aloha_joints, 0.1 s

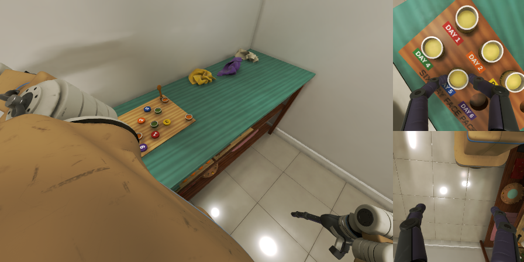R joints 20 -6 -5 83 -16 -103 -67, 407 -199 -23, 0 0 -100, 0 100 0, 126, tips 0 -74 146, 0 74 147. L joints 116 105 83 54 60 3 -7, -297 686 48, -20 10 -98, 45 90 0, 36, tips 0 26 146, 0 -27 146. Torso joints 533. Base. Head 48 51. Camera 67 59 597, 42 47 -78, 74 -67 0
[2.024, 1.839, 1.445, 0.946, 1.039, 0.049, -0.124, 0.28, 0.000, 0.026, 0.146, 0.000, -0.027, 0.146, 0.348, -0.098, -0.086, 1.443, -0.287, -1.794, -1.178, 1.00, 0.000, -0.074, 0.146, 0.000, 0.074, 0.147, 0.533, 0.000, 0.000, 0.000, 0.837, 0.890]

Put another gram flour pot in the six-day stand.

[2.014, 1.852, 1.453, 0.911, 1.048, 0.071, -0.078, 0.28, 0.000, 0.026, 0.146, 0.000, -0.028, 0.147, 0.348, -0.098, -0.086, 1.444, -0.286, -1.795, -1.177, 1.00, 0.000, -0.074, 0.146, 0.000, 0.074, 0.147, 0.533, 0.000, 0.000, 0.000, 0.836, 0.890]
